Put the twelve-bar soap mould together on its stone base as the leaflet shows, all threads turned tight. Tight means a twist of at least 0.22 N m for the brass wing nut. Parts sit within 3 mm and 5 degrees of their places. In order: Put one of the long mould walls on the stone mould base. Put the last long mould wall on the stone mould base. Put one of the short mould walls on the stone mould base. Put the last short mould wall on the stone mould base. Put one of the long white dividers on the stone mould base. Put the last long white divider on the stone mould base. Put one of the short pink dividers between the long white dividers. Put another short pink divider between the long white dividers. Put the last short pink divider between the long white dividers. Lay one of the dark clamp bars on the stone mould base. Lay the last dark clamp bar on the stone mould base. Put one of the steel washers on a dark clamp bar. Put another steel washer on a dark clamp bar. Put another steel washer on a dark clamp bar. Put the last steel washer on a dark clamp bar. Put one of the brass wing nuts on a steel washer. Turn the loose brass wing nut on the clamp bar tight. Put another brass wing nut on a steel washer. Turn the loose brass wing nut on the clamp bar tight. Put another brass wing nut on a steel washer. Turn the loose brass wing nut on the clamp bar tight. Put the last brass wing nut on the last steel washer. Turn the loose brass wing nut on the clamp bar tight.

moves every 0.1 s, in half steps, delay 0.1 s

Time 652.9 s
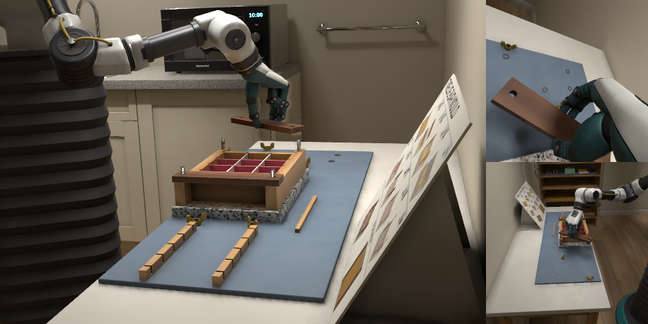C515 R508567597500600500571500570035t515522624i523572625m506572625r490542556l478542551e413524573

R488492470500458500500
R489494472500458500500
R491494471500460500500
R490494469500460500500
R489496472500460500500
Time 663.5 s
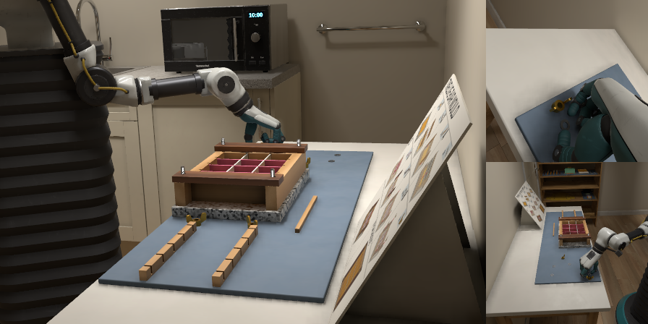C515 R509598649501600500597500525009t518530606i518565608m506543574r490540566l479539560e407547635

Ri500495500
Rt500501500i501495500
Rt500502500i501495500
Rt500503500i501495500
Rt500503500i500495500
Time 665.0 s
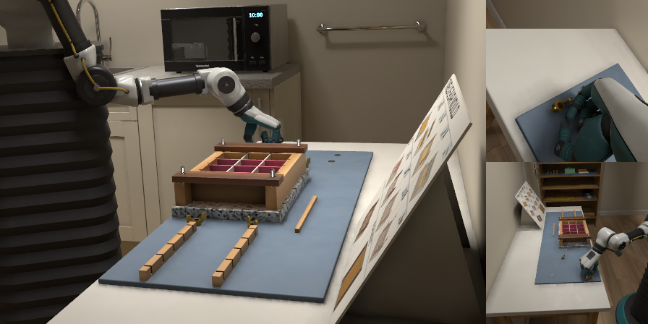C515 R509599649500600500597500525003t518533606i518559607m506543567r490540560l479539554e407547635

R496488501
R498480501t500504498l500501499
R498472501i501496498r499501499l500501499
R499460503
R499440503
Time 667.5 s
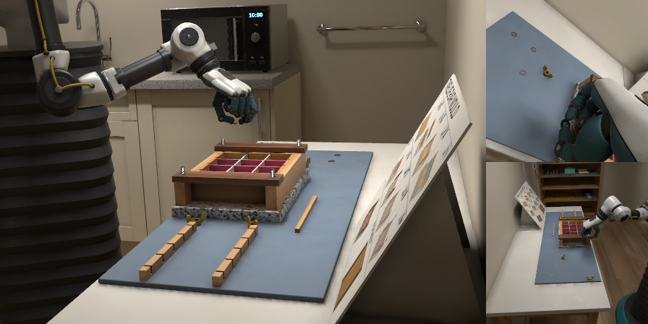C515 R490571604500600500591500460003t518533606i519559608m506544565r490542557l478541552e391545596

R470506428498532501500
R479516452500522500500
R489514476500512500500
hold
hold
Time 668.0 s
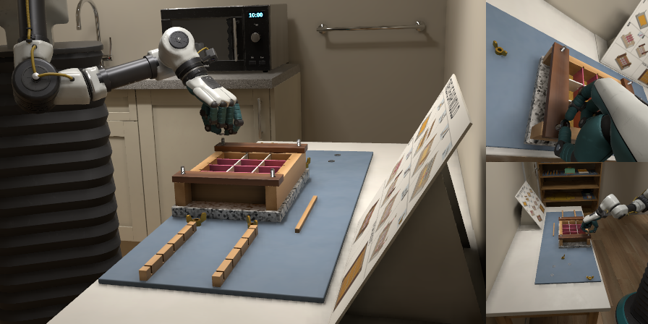C515 R484574590500600500581500441003t518533606i519558608m506544565r490542557l478541552e387540585

hold
hold
hold
R501498504
hold
R501498504
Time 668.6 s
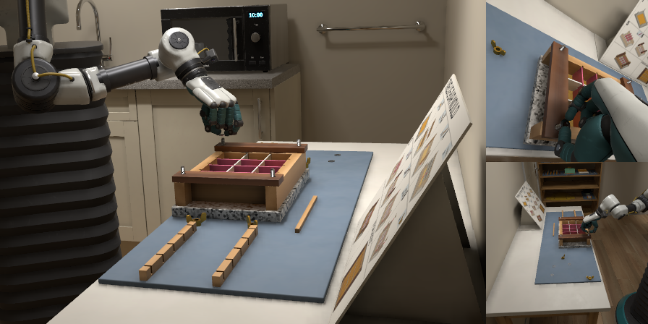C515 R484574590500600500581500441003t518533606i519558608m506544565r490542557l478541552e387541586

hold
hold
R501500502
hold
R499502503
R499504503
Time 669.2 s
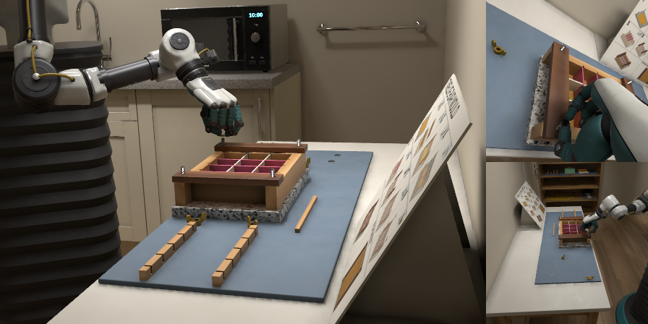C515 R485574590500600500581500441003t518533606i519559608m506544565r490542557l478541552e387541586

R499506503
R501506502
R501506502
R501504502
R499502503
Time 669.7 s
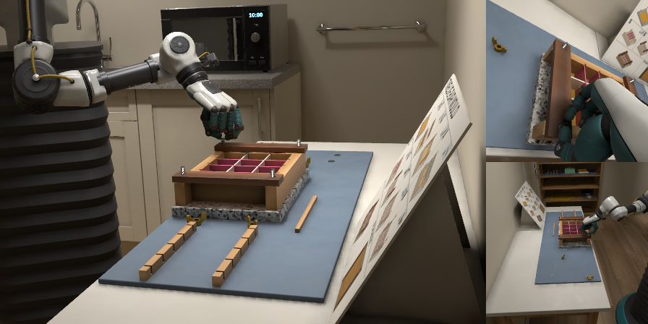C515 R485576590500600500581500441003t518533606i519558608m506544565r490542557l478541552e386541587

hold
hold
Rt499504498i501495497r500501500
hold
R501498502
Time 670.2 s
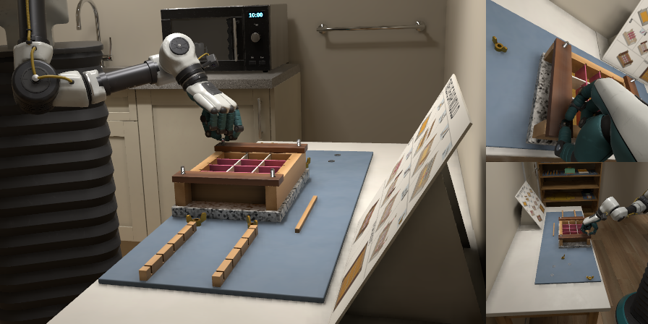C515 R484577590500600500581500441003t517533607i519558608m506544565r490542557l478541552e386541587

R501502502
R501506502
R501508502
R499506503t500502499i500498499
Rt500500499i500499500
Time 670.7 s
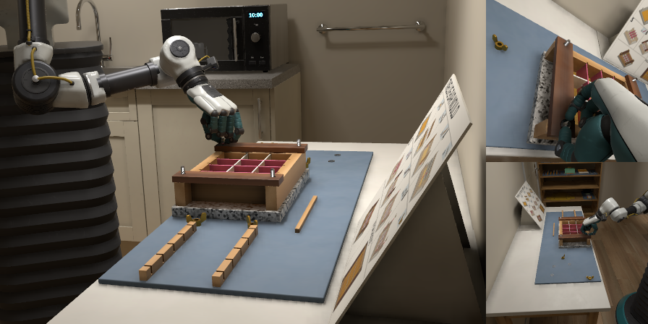C515 R484578590500600500581500441003t517533607i519559608m506544565r490542557l478541552e386542588

R499500503t500498500i500502500
Rt500495501i500505500
Rt500493502i499509500m500500502r500500502l500500502
Rt500495501m500499505r500500503
Rt500497500m500499507r500498506l501498505
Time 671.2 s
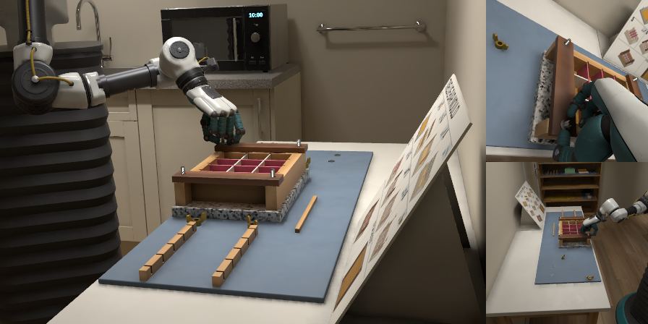C515 R484579590500600500581500441013t517527607i518566608m506544567r490542559l478541553e386542588

R501494504t500498499m500500506l500499503
R503468503m500500504l500500503
R507436508500498500500t500500499r500500502l500500502
R525416520500494500500t500501500m500500501r500500502
R545418538500488500500m500500501
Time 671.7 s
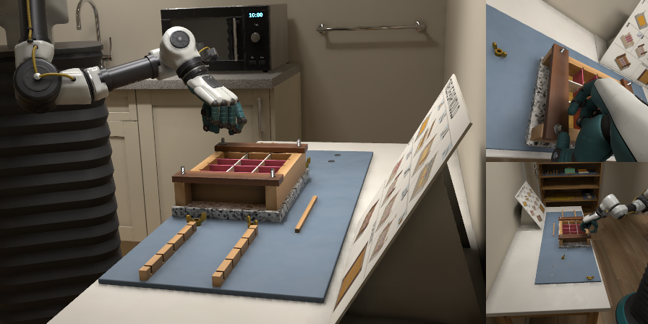C515 R486569591500600500582500443014t518526606i518568608m506543574r490540565l478540558e390540586

R569440557500484500500l501500501
R583468571499480503500
R592488576499478503500
R591496574500478500500
R588498573499478498500
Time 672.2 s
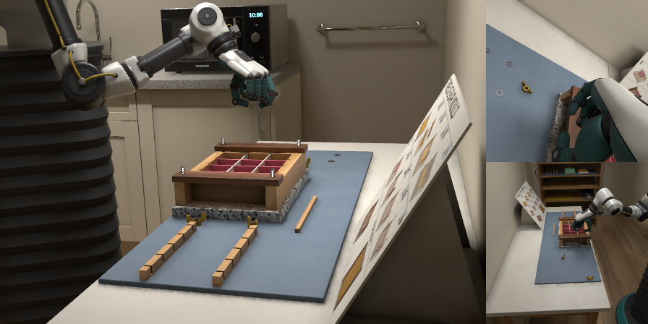C515 R504561605499600500590501455014t518526606i518568608m506543574r490540566l479539559e407544604

R588502571499478498500
R579516566499480498500
R569536557501484497500
R546558540501488497500
R526570522
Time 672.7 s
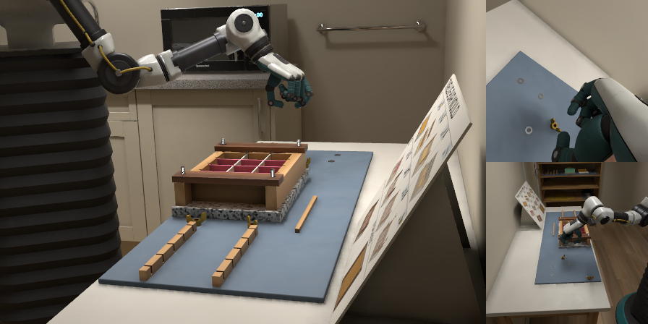C515 R526568622499600500596501472014t518526606i518568608m506543574r490540566l479539559e425539624

R508576510499498498500
R499574503
R496570500
R496558500
R498536501
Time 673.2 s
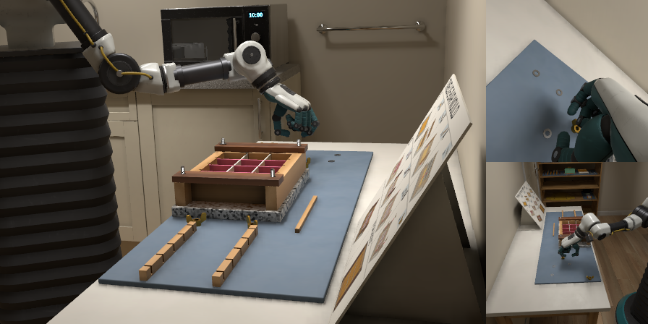C515 R527586623500600500596500473014t518526606i518568608m506543574r490540566l479539559e423540626

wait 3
R496496501
hold
hold
R496496500
hold
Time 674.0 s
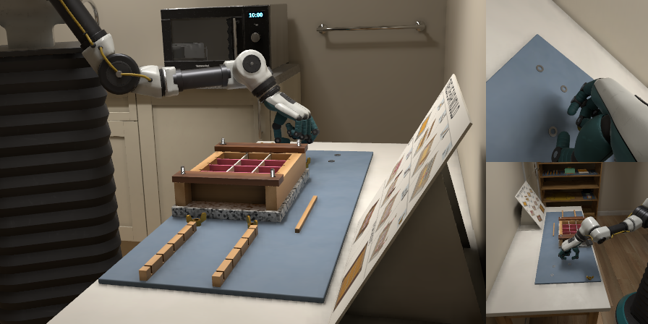C515 R527588623500600500596500473014t518526606i518568608m506543574r490540566l479539559e423540626

hold
hold
R496512501
R496530500
R496542500
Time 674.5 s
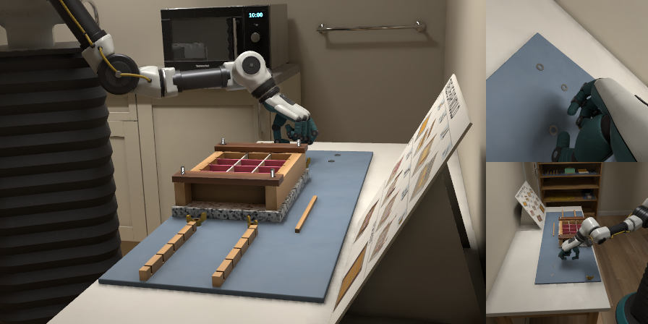C515 R526591623500600500596500473014t518526606i518568608m506543574r490540566l479539559e423540626

R496540500
R496530501
R498520501
R498508501
hold
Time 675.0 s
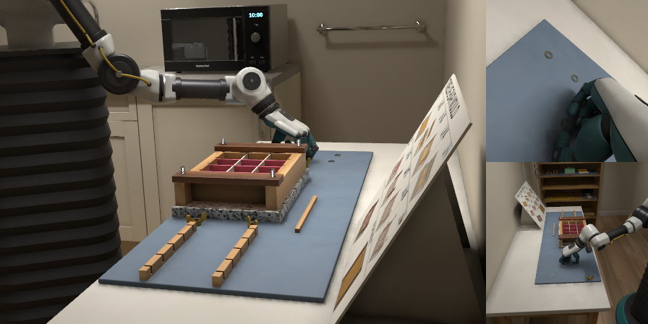C515 R526599622500600500596500473014t518526606i518567607m506543574r490540566l479539559e423540627

hold
Rt500505500i500496500
hold
Ri500495500
Ri500496501
Rt500502500i501496501
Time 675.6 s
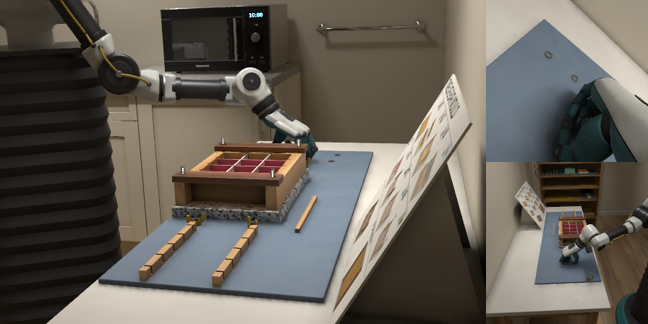C515 R526599622500600500596500473008t518531606i518563607m506543574r490540566l479539559e423540627

Rt500502500i501495500
Rt500503500i501495500
Rt500503500i500495500
Rt500501500i500497500
Rt500500498i500498498m500500499
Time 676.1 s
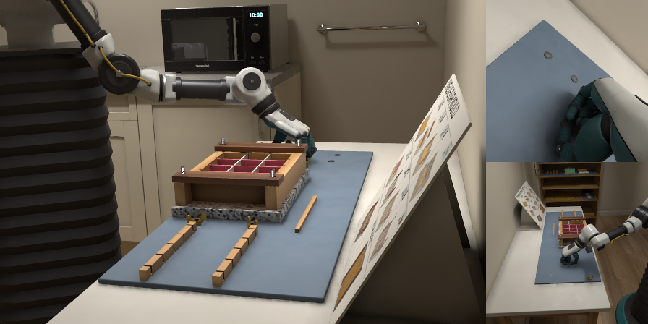C515 R526598622500600500596499473003t517533607i518559608m506543574r490540566l479539559e423540627

Rt501502497i501496497m500500497r500500497l500500498
hold
Rt500504499m500500497r500500497l501500497
Ri500496499m500500497r500500497
Rm500500497l500500498
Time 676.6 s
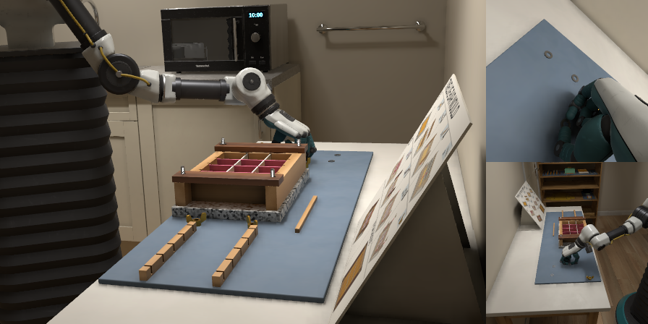C515 R526599622500600500596500473003t518533606i519559607m506543571r490540563l479540557e423540627

Rm500500497r500500497l500500498
R496496501
R496488501m500500497r500501498l500501498
R496478501
R498470501m500501498r500501499l500501499
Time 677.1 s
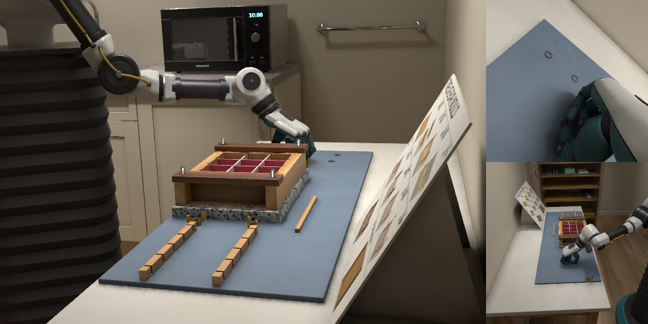C515 R526598622500600500596500473003t517533607i518559608m506543566r490541559l478540553e422540627

R498460501t500502499m500501500
R498442501m500500502r500501501l501500501
R500422500r500500501
R499408503i500497499m500500502r500500501l500499502
R499410503
